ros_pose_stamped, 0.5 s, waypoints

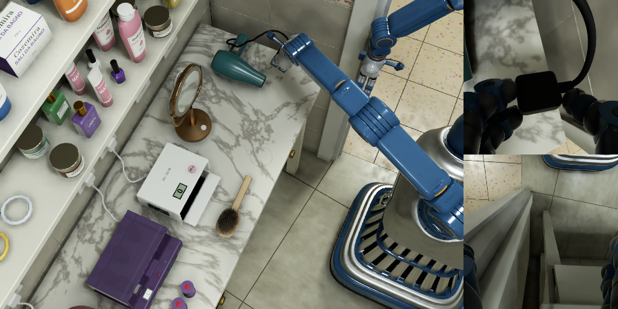R 386 -227 35, 0 0 -100, 0 100 0, 115, tips 0 -72 116, 15 70 117, -15 70 117. L 645 -143 117, 33 -45 -83, -20 -89 40, 37, tips 0 31 116, 15 -29 117, -16 -28 117. Camera 306 847 1577, 21 -37 -90, -90 -43 -3
right_pose: {position: {x: 0.3858, y: -0.2269, z: 0.0350}, orientation: {x: 0.000, y: -1.000, z: 0.000, w: 0.000}}
right_gripper: {position: 0.1146}
right_thumb: {thumb_x: 0.0000, thumb_y: -0.0716, thumb_z: 0.1158}
right_index: {index_x: 0.0152, index_y: 0.0704, index_z: 0.1174}
right_middle: {middle_x: -0.0152, middle_y: 0.0704, middle_z: 0.1174}
left_pose: {position: {x: 0.6450, y: -0.1430, z: 0.1170}, orientation: {x: 0.955, y: -0.061, z: 0.187, w: 0.224}}
left_gripper: {position: 0.0367}
left_thumb: {thumb_x: 0.0000, thumb_y: 0.0307, thumb_z: 0.1161}
left_index: {index_x: 0.0146, index_y: -0.0288, index_z: 0.1174}
left_middle: {middle_x: -0.0158, middle_y: -0.0283, middle_z: 0.1173}

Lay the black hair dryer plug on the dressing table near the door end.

left_pose: {position: {x: 0.6216, y: -0.1656, z: 0.0882}, orientation: {x: 0.934, y: -0.120, z: 0.076, w: 0.327}}
left_gripper: {position: 0.0217}
left_thumb: {thumb_x: 0.0000, thumb_y: 0.0132, thumb_z: 0.1083}
left_index: {index_x: 0.0166, index_y: -0.0158, index_z: 0.1134}
left_middle: {middle_x: -0.0138, middle_y: -0.0163, middle_z: 0.1133}
